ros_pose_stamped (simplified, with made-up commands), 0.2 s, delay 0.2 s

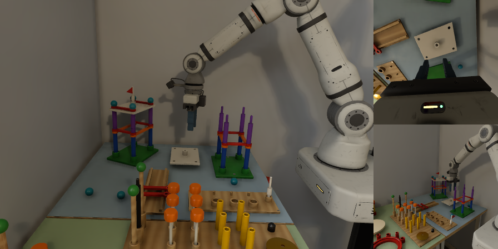R 566 -101 138, -1 0 -100, -22 -98 0, 36. Camera 585 856 433, 0 -96 -29, -100 -1 4
pose: {position: {x: 0.5657, y: -0.1012, z: 0.1382}, orientation: {x: 0.994, y: -0.109, z: -0.003, w: 0.001}}
gripper: {position: 0.0357}

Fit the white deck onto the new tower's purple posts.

pose: {position: {x: 0.5872, y: -0.1117, z: 0.0697}, orientation: {x: 0.993, y: -0.118, z: 0.001, w: 0.003}}
